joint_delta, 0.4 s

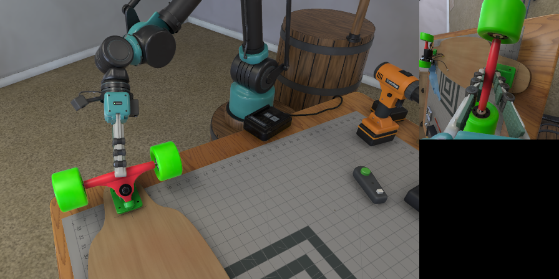R joints 3 11 123 40 65 -167, 844 78 100, 45 56 -70, -24 -68 -69, 19. Camera 1070 570 598, -56 -54 -63, -70 72 1

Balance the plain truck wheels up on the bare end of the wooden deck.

R502508512502504497540
